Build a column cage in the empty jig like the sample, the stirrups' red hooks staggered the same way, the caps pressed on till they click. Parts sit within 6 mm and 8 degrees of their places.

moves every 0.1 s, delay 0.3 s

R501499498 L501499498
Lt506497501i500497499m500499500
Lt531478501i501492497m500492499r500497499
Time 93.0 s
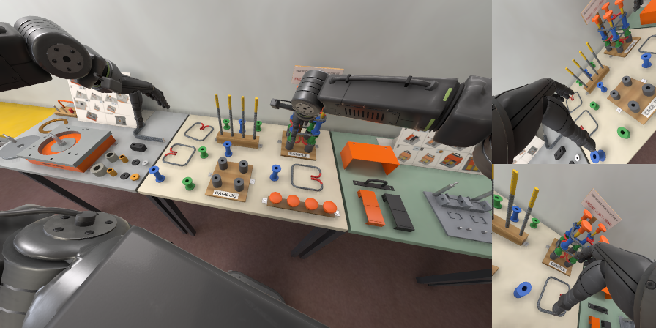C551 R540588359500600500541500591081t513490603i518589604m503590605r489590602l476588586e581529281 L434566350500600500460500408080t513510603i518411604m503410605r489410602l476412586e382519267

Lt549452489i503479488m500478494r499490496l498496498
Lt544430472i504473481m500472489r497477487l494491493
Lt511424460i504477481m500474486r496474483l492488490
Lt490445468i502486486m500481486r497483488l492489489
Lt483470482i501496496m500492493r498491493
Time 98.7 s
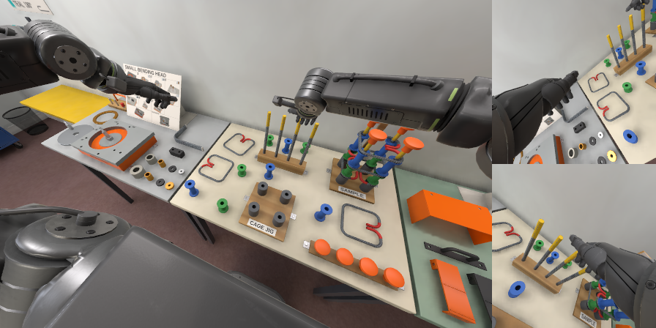C551 R540586360495600502541500591000t554581567i519568589m504570593r489566589l474557576e582529280 L437567352506600497461500408000t554419567i519432588m504429594r489434589l474442577e382520269

R504487510511504522500e520511490 L533523521492496478500
R504488509511504522500 L533522522493496477500
R503489509512503522500 L533522523493496477500
R503490508512503522500 L534522524493496477500
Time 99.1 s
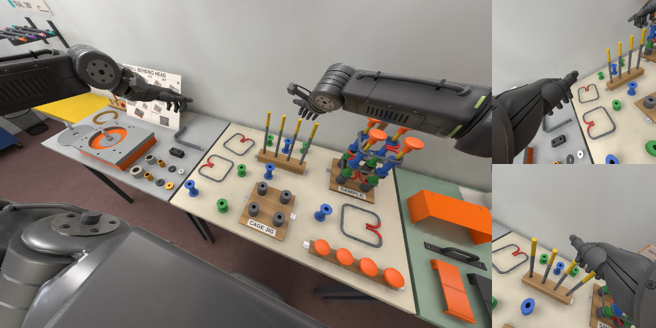C551 R541582365472595513545500589000t554581567i519568589m504570593r489566589l474557576e588532277 L448575358529595488464499407000t554419567i519432588m504429594r489434589l474442577e381529280

R502491508512504521500 L534523524493496477500
R502493508512504521500 L534523525493496477500
R502494507512504521500 L534523525494496477500
R501494507513503521500e511524493 L534523526494496478500
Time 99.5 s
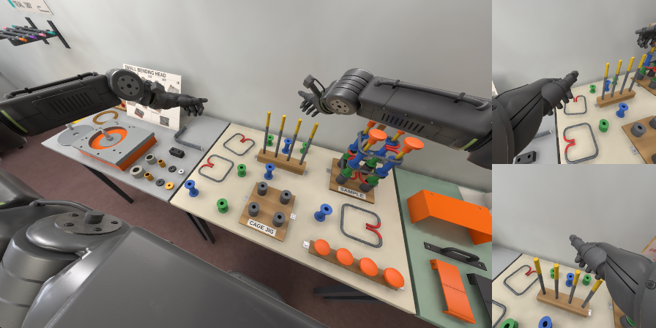C551 R541578369451583527548500587000t554581567i519568589m504570593r489566589l474557576e595537274 L460582366554582482468500405000t554419567i519432588m504429594r489434589l474442577e382544291

R502495506513504521500 L534523526494495477500
R501496507513504521500 L535523526495495477500
R501497507513504521500 L535523525495495477500
R500497507514503521500 L536523525495496477500
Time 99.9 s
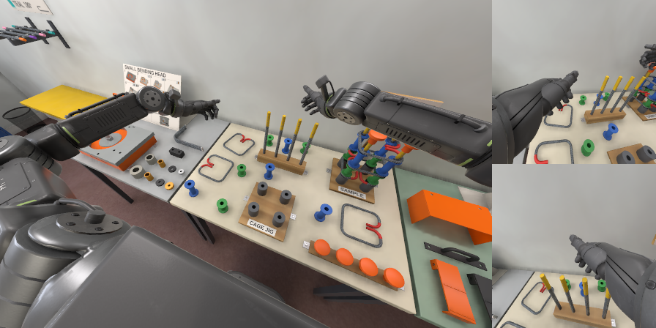C551 R541575372435564540552500585000t554581567i519568589m504570593r489566589l474557576e599544271 L472589374574564478472500404000t554419567i519432588m504429594r489434589l474442577e388561300

R500498507514503520500 L536523525495496477500
R500498507514504520500 L537523524495496477500
R501499507514504520500 L537523523496495477500
R501499508515504521500 L538524522496495477500
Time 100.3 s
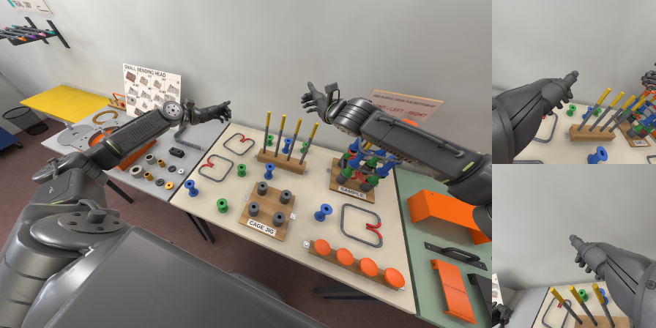C551 R540573375424541551556500583000t554581567i519568589m504570593r489566589l474557576e601556270 L484596383589541478476500403000t554419567i519432588m504429594r489434589l474442577e398578306

R501500508515504520500 L538524521496496477500
R501500509515504520500 L539524520496496476500
R501501509514504519500 L539524519497496477500
R501501508514504518500 L538524516497495478500
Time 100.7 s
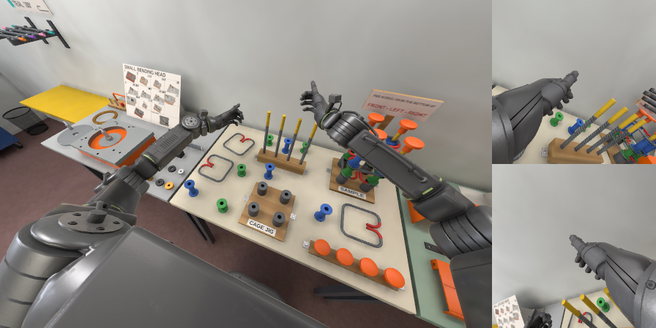C551 R540572378420514558559500581000t554581567i519568589m504570593r489566589l474557576e597574268 L497603391597514481480500402000t554419567i519432588m504429594r489434589l474442577e415595309

R501501506512504515500 L533520512498496481500
R501502504509503512500 L527515508498497486500
R500501502 L517508504499498491500
hold
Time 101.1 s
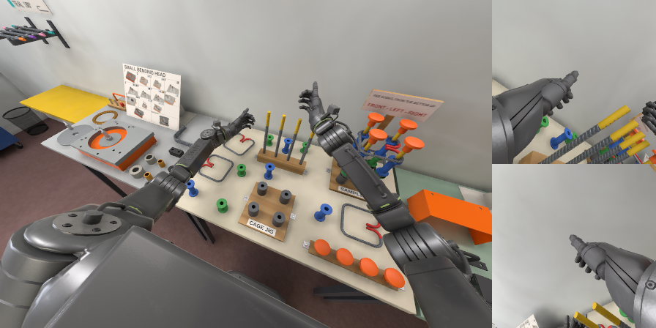C551 R540571382422488561562499579000t554581567i519568589m504570593r489566589l474557576e585592268 L509611398598488484484500401000t554419567i519432588m504429594r489434589l474442577e439605311

R500499499501501501500
hold
hold
R500499499
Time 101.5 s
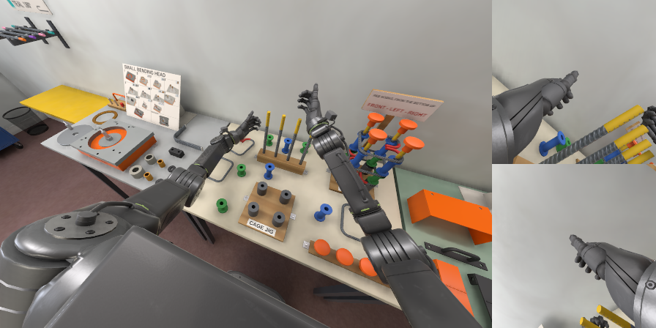C551 R540571383424478562563500577000t554581567i519568589m504570593r489566589l474557576e576599267 L514614400596477487486500401000t554419567i519432588m504429594r489434589l474442577e452603314

hold
L500498497
L500497496
hold
hold
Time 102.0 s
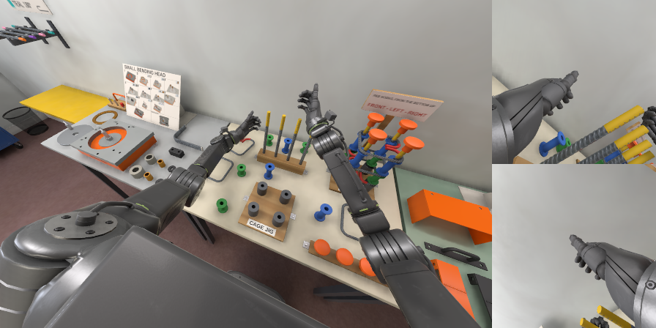C551 R541571383425478562564500577000t554581567i519568589m504570593r489566589l474557576e575599267 L514614400596477487487500401000t554419567i519432588m504429594r489434589l474442577e453603314

hold
hold
R500512498 L511495492
R500525498 L522492487
R500538497 L533490481
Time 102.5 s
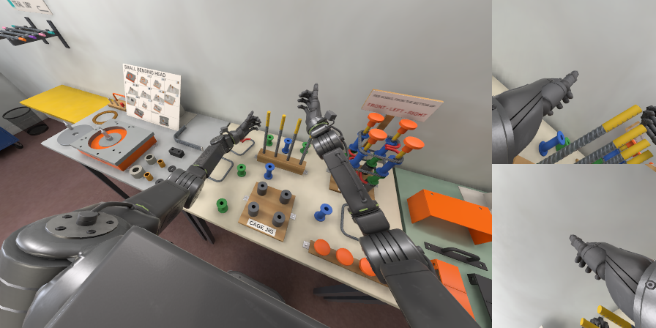C551 R540571383425478562564500577000t554581567i519568589m504570593r489566589l474557576e575599267 L514613400596477487487500401000t554419567i519432588m504429594r489434589l474442577e452604313

R501542497 L535489480e506508489
R501544497 L533490478
R499543498 L526491477
R495537500500500501500 L519494477
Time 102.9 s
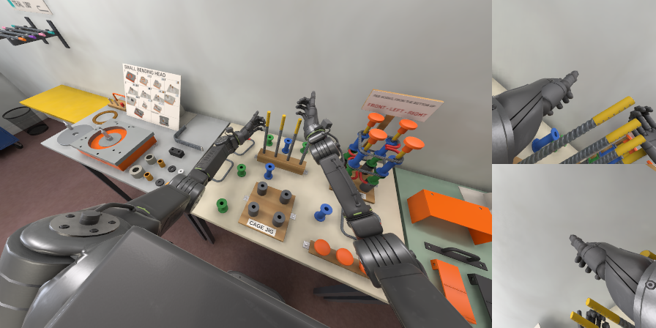C551 R540580383425478562564500577000t554581567i519568589m504570593r489566589l474557576e573602266 L522611396596477487487500401000t554419567i519432588m504429594r489434589l474442577e453606310

R490528502 L514495478501501500500
R491516501 L508496485
L504498491
hold
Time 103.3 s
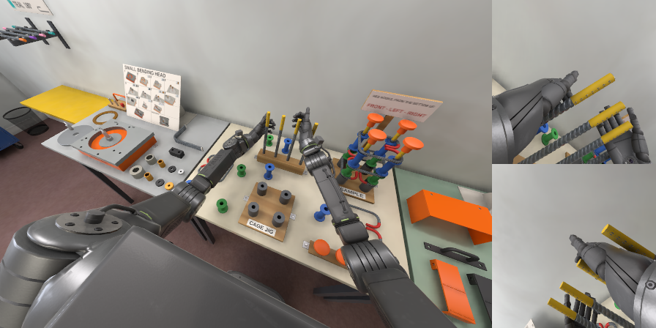C551 R540594383425477562564500577000t554581567i519568589m504570593r489566589l474557576e566607264 L530610389597477487487500401000t554419567i519432588m504429594r489434589l474442577e452611306

hold
hold
R500499499
hold
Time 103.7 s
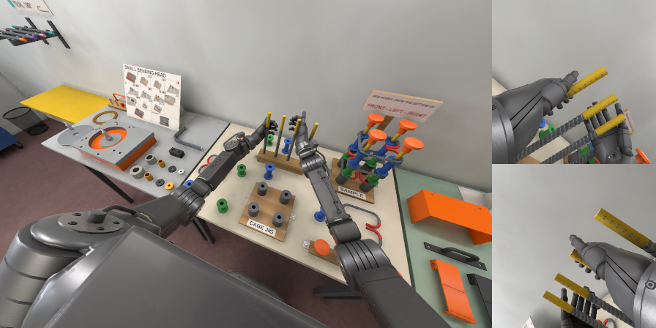C551 R538597384425477562564500577000t554581567i519568589m504570593r489566589l474557576e563607265 L532609386596477486486501401000t554419567i519432588m504429594r489434589l474442577e452612304

hold
Ri500489494m500488493r501488494l501491494 Li500511494m500512493r501512493l501509494
R500499498
Ri500490494m500488493r501489493l501492494 Li500511494m500512493r501511493l501508494
Ri500491493m500490492r500491492l501493493 Li500509493m500510492r500509492l501507493
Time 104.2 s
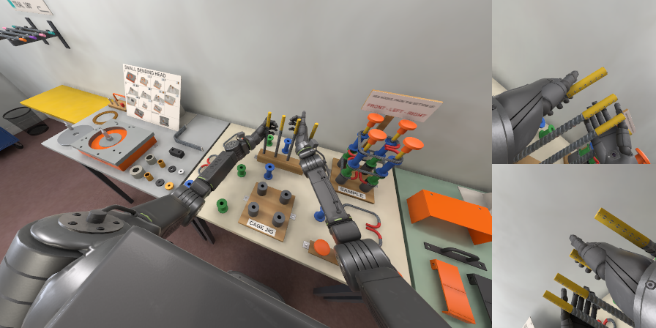C551 R538597384425477562564500577000t554581567i519568588m504570593r489566589l474557576e563607265 L532609386596477486486501401000t554419567i519432588m504429593r489434589l474442576e452612304

Ri500492492m500491491r500492491l501494493 Li500508492m500509491r500508491l501506493
Ri500493492m500493491r500493491l501495493 Li500507492m500508491r500507491l500506493
Ri500495491m500494491r500494491l500496492 Li500505491m500506491r500506491l500504493
Ri500495491m500494490r500495491l500496492 Li500505491m500506490r500505491l500503492
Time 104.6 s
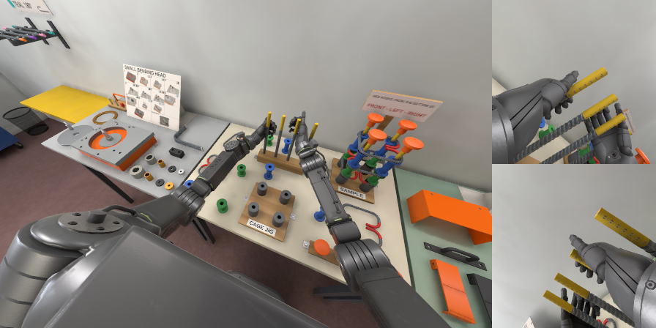C551 R538597384425477562564500577000t554581567i519554580m504554583r490551579l475546567e563607265 L532609386596477486486501401000t554419567i519447579m504445583r490449579l475454568e452612304

Ri500495491m500494490r500495490l500496492 Li500505491m500506490r500505490l500503492
Ri500495491m500495490r500495490l500497492 Li500505491m500506490r500505490l500503492
Ri500500499m500495490r500496490l500497492 Li500499501m500505490r500504490l500503492
Ri500500499m501500500r501500500l500500501 Li500500499m501500500r500499500l500500501
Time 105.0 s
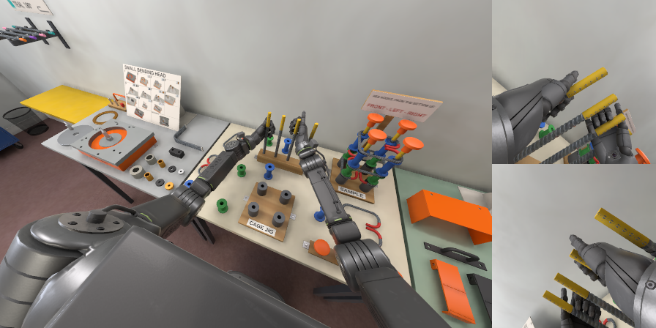C551 R538597384425477562564500577000t554581567i519546568m504546571r490543567l475540557e563607265 L532609386596477486486501401000t554419567i519454568m504454571r490457567l476459558e452612304

Ri500500499m500500499r500500499l501500500 Li500500499m500500499r500500499l500499500
Rm500500498r500500499l500500499 Li500501498m500500498r500500499l500500499
Ri500499497m499500497r499500498l500500499 Li500501497m499500497r500500498l500500499
Ri500499496m500500496r500500497l500500499 Li500501496m500500496r500500497l500500499
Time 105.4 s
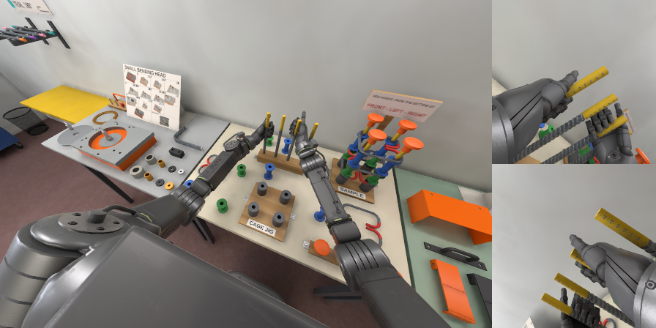C551 R538597384425477562564500577000t554581567i519544565m505542563r490540559l475537552e563607265 L532609386596477486486501401000t554419567i519456565m505458563r490460559l476462553e452612304

Ri500499496m500500496r500500497l500500499 Li500501496m500500496r500500497l500500499
Ri500499496m500500495r500500496l500500498 Li500501496m500500495r500500496l500500498
R500491499i500499496r500500496 L500494499i500501496
R500478499i500499495m500500495l500500498 L500485499i500501495m500500495r500500496l500500498
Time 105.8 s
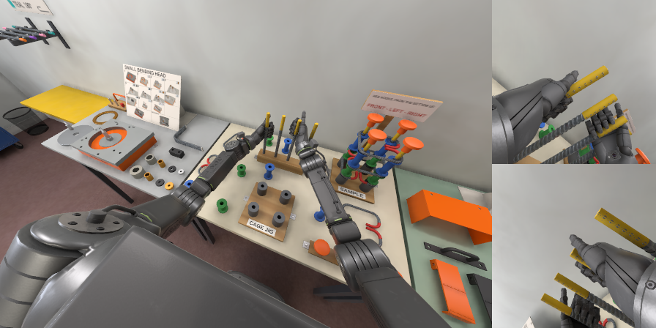C551 R538597384425477562564500577000t554581567i519543563m504542560r490540557l476537552e563607265 L532609386596477486486501401000t554419567i519457563m504458560r490460557l476462552e452612304

R500463497r500500496 L500473499
R499453494500499499500l500500498 L500463498l500500498
R496454484500498499500i500499495m500500495 L498460495500499501500i500501495m500500495r500500496
R493463470500495499500r500500496 L495462492
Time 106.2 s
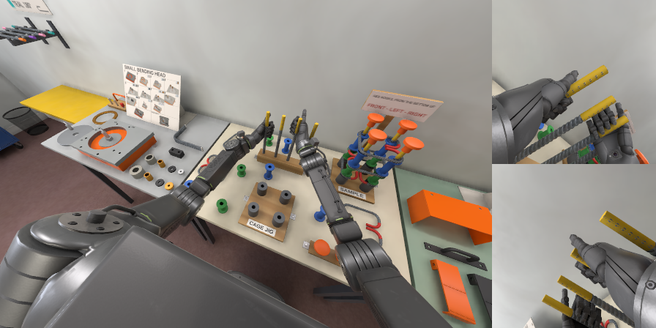C551 R538594384425477562564500577000t554581566i519541562m504541558r490539554l476537550e563607264 L532607386596477486486500401000t554419566i519459562m504459558r490461554l476462550e451612303

R490471454500493500500l500500498e538502478 L490467485500498501500l500500498
R487476442500490500500m500500495e543502471 L484471476501497500500m500500495r500499496
R485478435501489500500i500499495r500501496e544500468 L480474467501495500500i500501495r500499496
R483481432501487499500l500500498 L479476459501494500500l500500498
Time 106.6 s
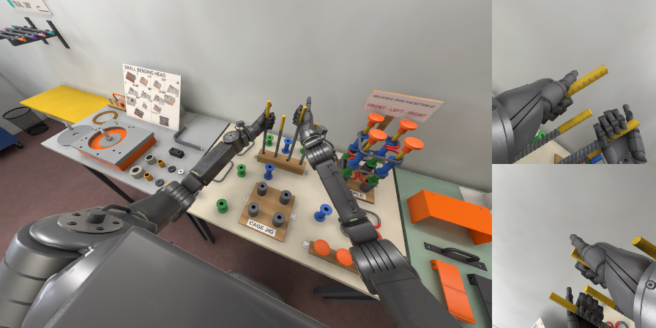C551 R536580378423477560562500579000t554581566i519540560m504540557r490537552l476536548e571605263 L531595385597478487487500401000t554419566i518460560m504460557r490463552l476463549e445610306

R484483433501486499500m500501495r500501496 L482478455500493500500m500499495r500499496
R485486438500486499500i501500495 L488483453500492500500i501500495e455483494
R487490446500488500500m500501495r500501496l500500498 L494488456500491500500m500499495r500499496l500500498
R489493455500489500500 L501494460500492500500
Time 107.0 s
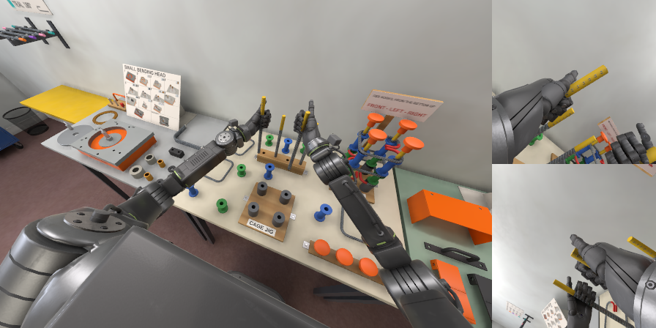C551 R531573358417477551552500585000t554582566i518539560m504538556r490536551l476535547e584606253 L524587376597478493493500400000t554419566i518461560m504462556r490464551l476464548e430608304

R489494457501490500500i500500495m500501495 L506497464500492500500i500500495m500499495
R487495452501488499500r500501496 L511501466500492500500r500499496
R483495444501487499500m500501495l500501498 L513503466500490500500m500499495l500500498
R481495438501486499500i500500495 L515503463501489500500i500500495
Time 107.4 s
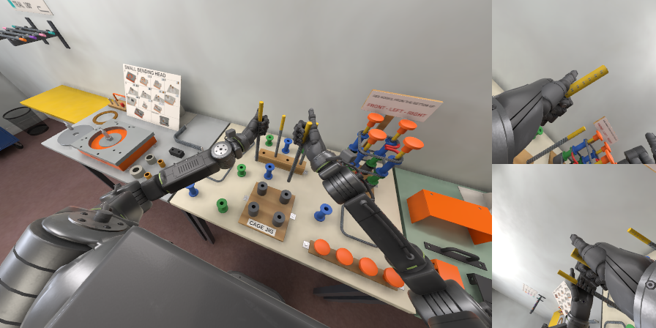C551 R527570340411477540541501591000t554582566i519538559m504538556r490535550l476535546e594604244 L522583362597478503503500400000t554418566i519462559m504462556r490464550l476465546e416603303

R481496441501488499500m500502494r499502496 L513502463501489500500m500498495r500499496
R483497450500490500500l500501498 L509500467500490501500m500498494l500499498
R487498465500493500500i500501494m500502494r500502496 L504499476500493501500i501499494
R492498480 Lr499498496
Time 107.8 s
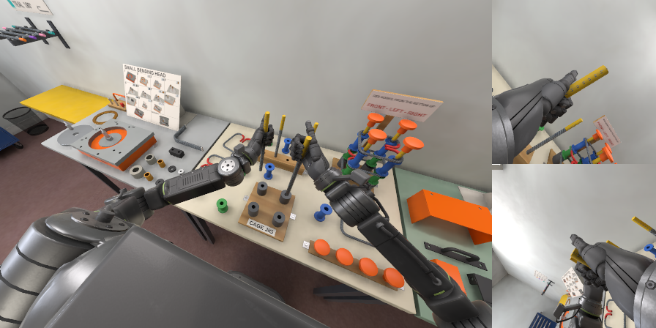C551 R521568322406477527528500596000t554582566i519537559m504537555r490535549l476534545e600603235 L526584351596477514515500401000t554418566i518463559m504463555r490465549l476465545e418606300

R496499492r500502496l499501498 Lm500498494
Ri501501494 Li500499494l500499498
L500499499500500500500r500498496
R500499499501499499500r500502496l500501498
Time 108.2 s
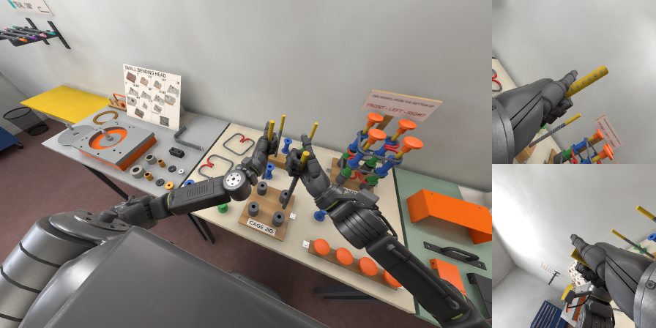C551 R517568311405477520521500598000t553582566i518537558m504536554r490534548l476534544e602602230 L528584345595478522522500403000t553418566i519463558m504464554r490466548l476466545e421610297

R500499498i500501494 Lr500498496
hold
Rm500502494r500502496l500501498 Lr500498496
hold
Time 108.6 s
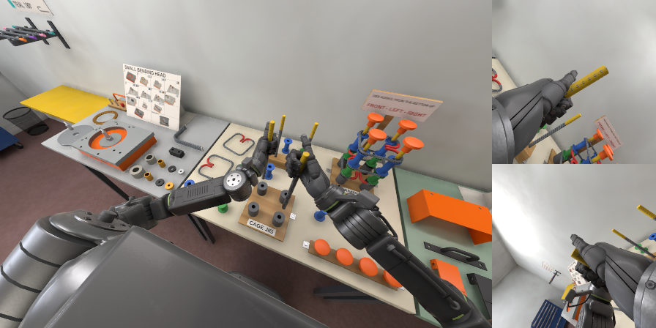C551 R517568311405477519520500598000t553582565i519536558m504536554r490534547l476533543e603602229 L528584344595478522523500403000t553418566i518464558m504464554r490467547l476466544e421611296

Lr500498496
R499499498r500502496
R499499497i501501494l500501498 L499500499r500498496
hold
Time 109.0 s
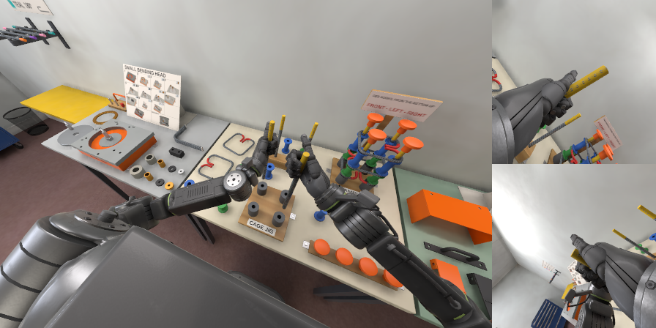C551 R517568311404477519520499598000t553582565i518536557m504535554r490533546l476533542e603602229 L528584344595478522523500403000t553418566i518464558m504464554r490468545l476466544e421611296

Rr500503496 Lr500498497
Lr500498497
Lr500498498
Rr499503497
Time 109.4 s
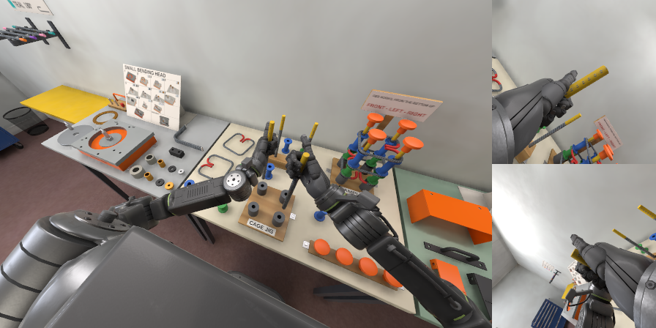C551 R517568311404477519520499598000t553582565i519535557m504535554r490532544l476533541e603602229 L528585345595478522522500403000t553418566i518464558m504464554r490468541l476466544e421611296

R499500499r499502497l500501498 Lr500498500
R498508498 L500505497
R497517496499500500500 L499511495
R497525495 L499518494499500500500
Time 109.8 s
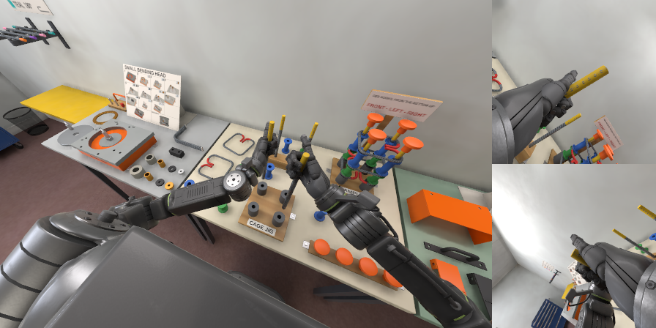C551 R517568311404477519520499598000t553582565i519535557m504535554r490532540l476533541e603602229 L528585345595478522523500403000t553418566i518464558m504464554r490467539l476466544e421611296

R497528495 L498519493
R497527495499500500500 L499519494
R497524496 L499515495
R498515497 L499510496
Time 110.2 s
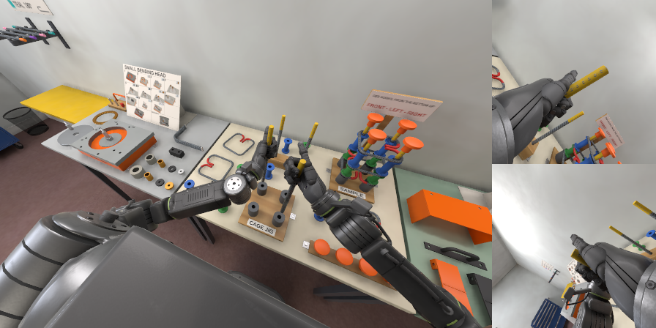C551 R516574310405477519520500598000t553582565i519535557m504535554r489532539l476532540e601604226 L527589343595478522523500403000t553418566i518464558m504464554r490467539l476466544e421612294

R498507498
hold
hold
hold
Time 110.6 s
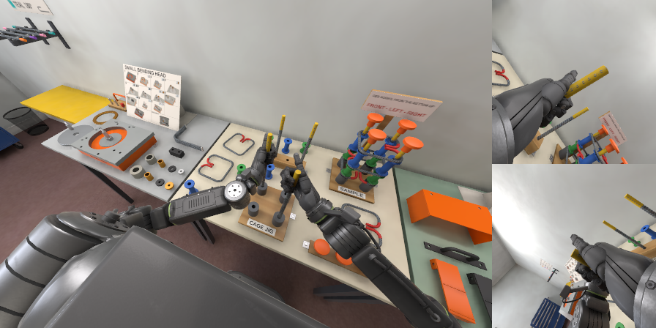C551 R515581309405477519520501598000t553582565i519535557m504535554r489532539l476532540e598608222 L527594342595477522523499403000t553418566i518464558m504464554r490467539l476466544e421614290

R501503500 L501502501
R502507501 L502506502
R501509501 L501508502
R500507499 L500507499
R499504498 L499505498
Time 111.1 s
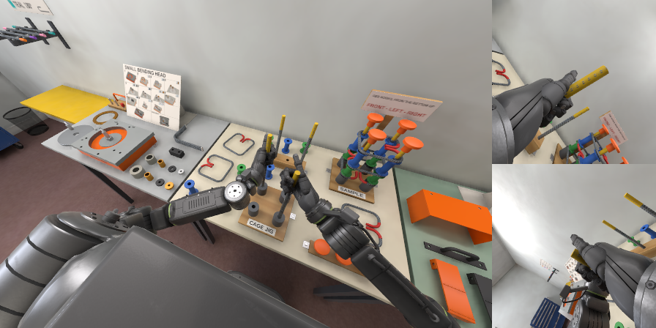C551 R515582309405477519520501598000t553582565i519535557m504535554r489532539l476532540e598608222 L527594343595477522523499403000t553418566i518464558m504464554r490467539l476466544e421614290

hold
hold
hold
R500512499499500499500 L499512499499500500500
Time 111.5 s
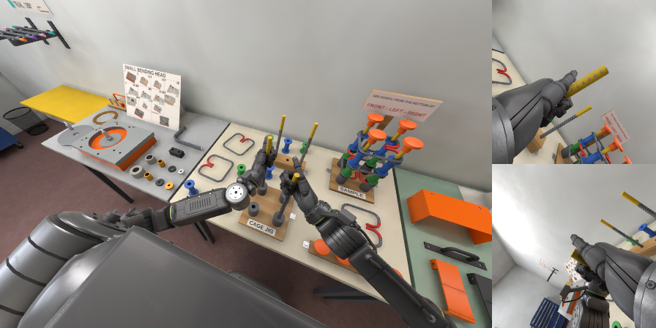C551 R515585310405477519520501598000t553582565i519535557m504535554r489532539l476532540e597609221 L527597343595478522523499403000t553418566i518464558m504464554r490467539l476466544e421615289

R500524499 L499524499
R499531499 L499530499
R499526499 L500526498
R499516498 L500516498
R500507498499500500500
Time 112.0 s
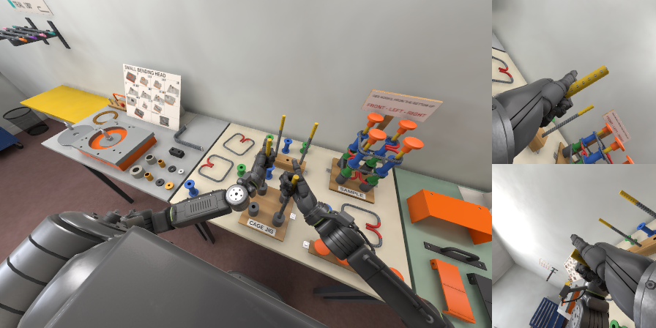C551 R515588310405477520520501598000t553582565i519535557m504535554r489532539l476532540e597610220 L527600343595477522523499403000t553418566i518464558m504464554r490467539l476466544e422616287

hold
hold
hold
Ri500501495m501502495r500502498l500501499 Li500499495m500498495r500498498l499499499
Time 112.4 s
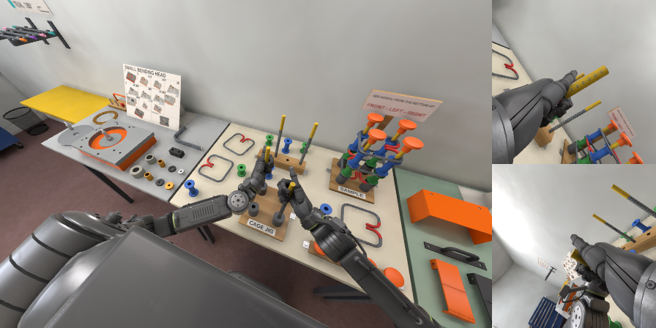C551 R515595310405477520520502598000t553582566i519535557m504535554r489532539l476532540e594611218 L527607343595477522522499403000t553418566i518464558m504464554r490467539l476466544e423617285

Ri500502504m500502505r501499509l500500507 Li500498504m500499505r500502509l500500507
Ri500515522m500513527r501503529l500505523 Li500486522m500488527r500497529l499492523
Ri501529529m500533538r500523545l498522535 Li501474527m500472536r500478545l498479530
R500500499i501529524m500535532r499537541l496528529 Li501472523m500466532r499464541l497477524
Ri501519511m500526515r498532523l497522515 Li501482511m500474515r499471523
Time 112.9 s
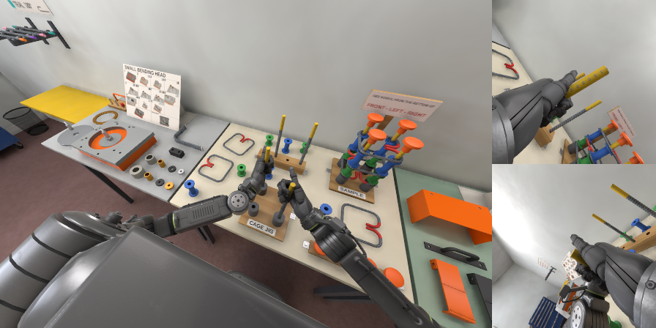C551 R515595310405477519520502598000t553582566i519534558m504535555r490532540l476532541e594611218 L527607343595477522522499403000t553418566i518464559m504465555r490468539l476467545e423617285

Ri500510503m500511503r499517507 L500500500i501489503m500486504r499482507l499491503
Rr500505501 Li500495501
R500500500i500503500 L499500500
R507501506m500501500r500501500 L493501506
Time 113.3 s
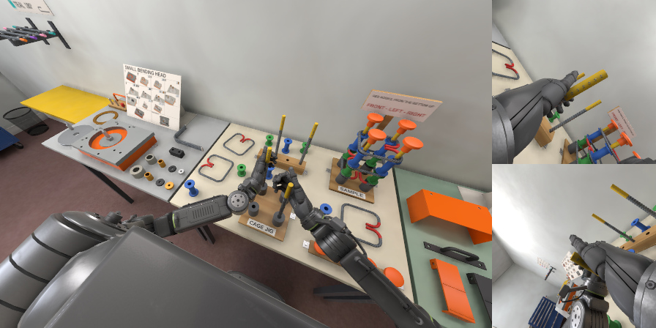C551 R516595310405477520520502598000t554581567i519563588m504567593r489560588l474555576e595611218 L527607343595478522522498403000t554419567i519437587m504434593r490441587l474446575e423617285

R515502513501500500500 L485502512
R528505516e511490505 L474505514
R539508514 L465507512
R547511510500501500500 L458508506500500499500
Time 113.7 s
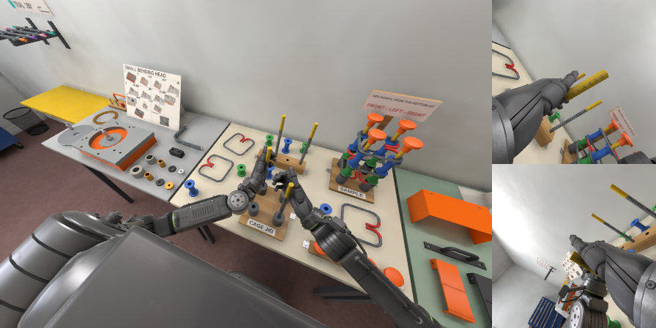C551 R516595311405477520520502598000t554581567i519567588m504570593r489565589l474557576e595611219 L527607344595478522522498403000t554419567i519432588m504429593r489435588l473442576e422617285

R549510508500502500500 L457508503
R543509516500506500500 L465507504
R536508527500510500500 L478506510500501500500
R532508539500516500500 L493504520500502500500
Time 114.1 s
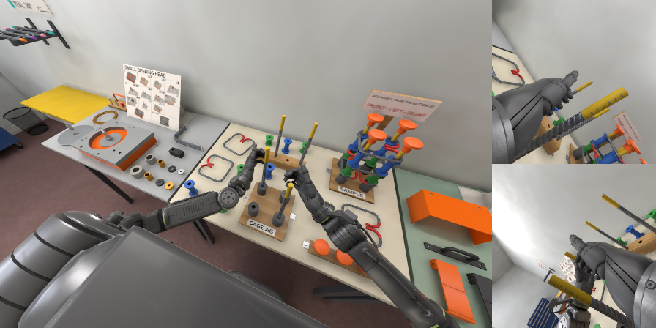C551 R527598315405477520520502598000t554581567i519568588m504571593r489565589l474557576e599607219 L517610348595478522522498403000t554419567i519432588m504429593r489435588l473442576e414613285

R533509546500520500500 L505503530500503500500
R535511548500522500500 L514502541500505500500
R536512548500523500500 L520502548500506500500
R536512547500524500500 L524501554500507500500
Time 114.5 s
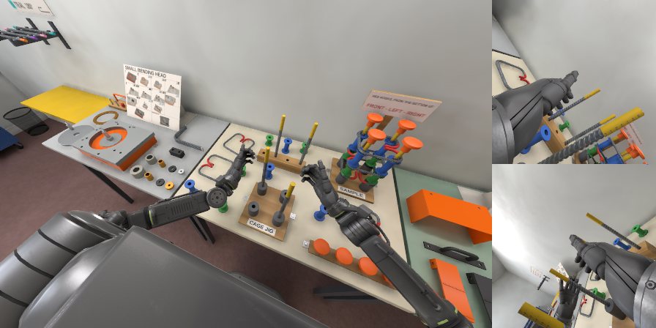C551 R541601324407477528529501596000t554581567i519568588m504571593r489565589l474557576e600606220 L508612351595477521521498402000t554419567i519432588m504429593r489435588l473442576e408609286

R535511547500524499500 L525501556501508501500
R534510549500524499500 L524500554501508501500
R534509551500524499500 L522498550501507501500
R532506552500523500500 L521495545500507501500
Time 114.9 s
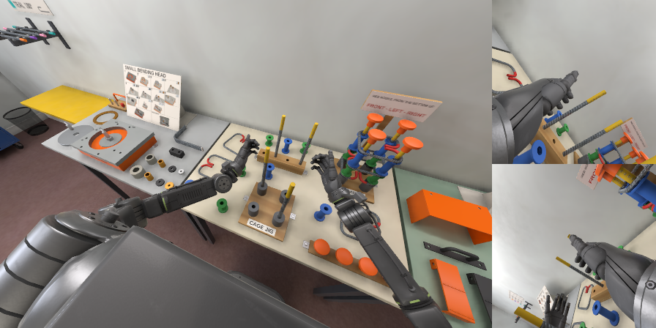C551 R553605340417477550551501586000t554581567i519568588m504571593r489566589l474557576e591613226 L514613366596476515515498401000t554419567i519432588m504429593r489435588l473442576e416608296

R529504551500521500500 L520493540500507501500
R522501544500517500500 L518491534500506501500
R515500535499513500500 L515491527500505501500
R508499521499509500500 L510493517
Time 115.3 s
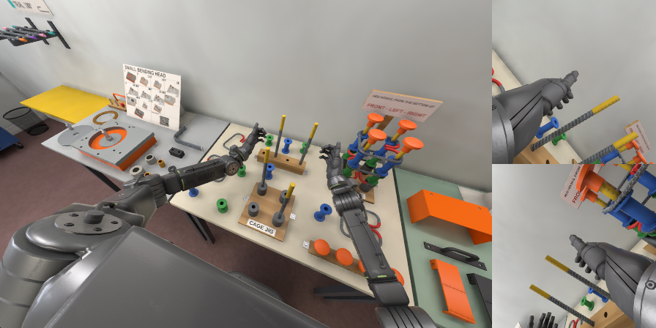C551 R566608357432477570572500570000t554581567i519568588m504571593r489566589l474557576e578618236 L522613382597476506506499400000t554419567i519432588m504429593r489435588l473442576e428601311

hold
R501499502500502500500
hold
hold
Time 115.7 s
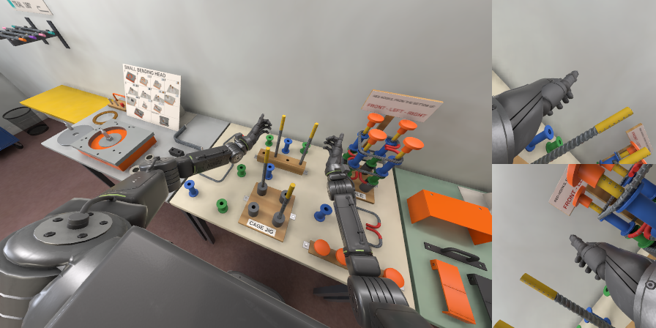C551 R572608370444477580582500557000t554581567i519568588m504571593r489566589l474557576e567617249 L527611392597477499499499400000t554419567i519432588m504429593r489435588l473442576e438595319

R500499499
hold
hold
R500498498 L500498498
hold
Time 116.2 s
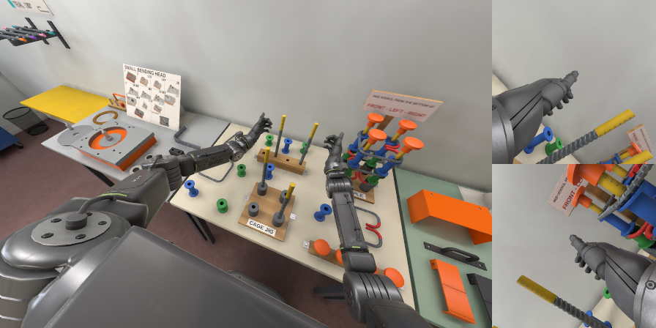C551 R573609372446477581583500556000t554581567i519568588m504571593r489566589l474557576e566617250 L527610393597477499499499400000t554419567i519432588m504429593r489435588l473442576e438594320

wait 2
R491497506 L512496495
R481494514 L524493491501500500500
R471492520 L535491487
R468492522 L537491485501501500500
